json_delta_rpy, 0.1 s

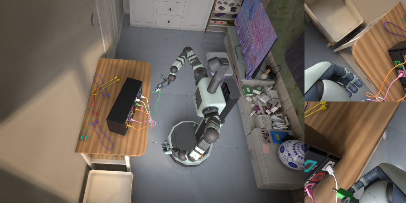R 430 -240 127, 66 66 -37, 19 -62 -76, 3, tips 14 28 104, 13 48 106, 6 37 53, -8 36 48. L 418 310 216, 28 -94 -18, -42 -29 86, 24, tips 12 -21 104, 18 -58 106, 3 -57 105, -10 -58 102. Base. Camera 632 872 1658, -9 -54 -83, -100 8 5

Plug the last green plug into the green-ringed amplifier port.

{"right": {"position": {"x": -0.2, "y": -0.8, "z": 0.0}, "grip": 0.00}, "left": {"position": {"x": -0.2, "y": -0.9, "z": 0.4}}, "base": {"forward": 3.0, "left": 11.4, "turn_left": -0.1}}
